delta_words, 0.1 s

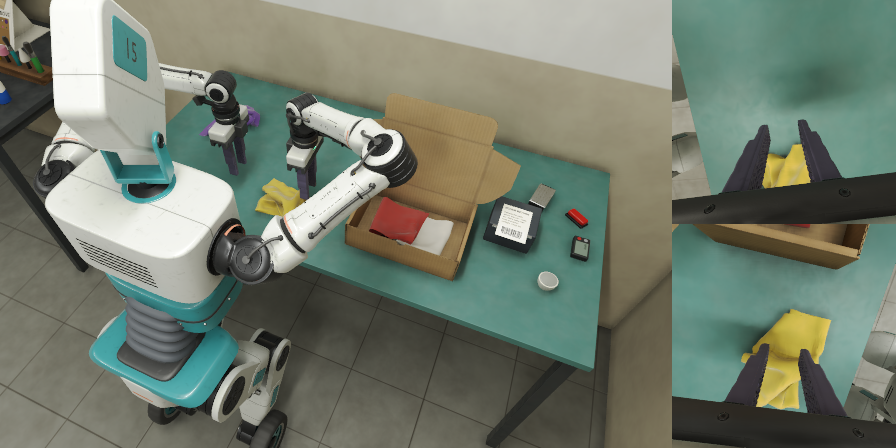R -70 915 870, 0 100 0, -34 0 -94, 40. L -274 925 970, 0 100 0, 34 0 94, 39. Base. Camera 1018, 0 77 63, 100 -1 0

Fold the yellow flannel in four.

R right 4 up 1 near 3 L right 8 down 4 away 3 B500500500
